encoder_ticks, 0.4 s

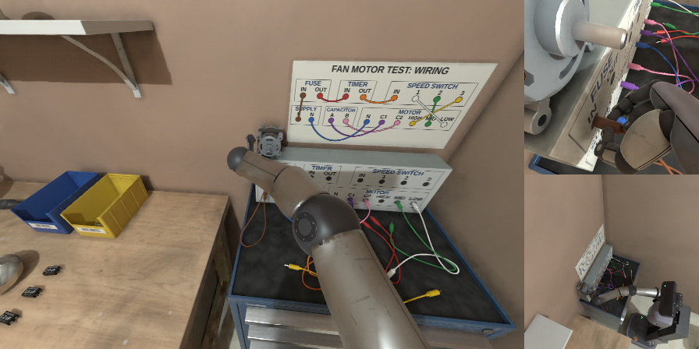R joints 113 -17 37 43 110 71 -15, 674 45 1094, 66 20 -73, -7 -95 -32, 1, tips 12 30 90, 15 49 92, 5 38 54, -8 36 48. Torso joints 844. Base. Head 6 38. Camera 136 8 1530, 79 8 -61, 10 -100 0
3336,1859,2465,2535,3300,2854,1877,1,12,30,90,15,49,92,5,38,54,-8,36,48,844,0,0,2048,2113,2479

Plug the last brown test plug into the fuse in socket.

3392,1877,2480,2610,3305,2857,1902,10,15,23,91,14,56,91,5,37,62,-8,34,56,845,0,0,2048,2112,2479
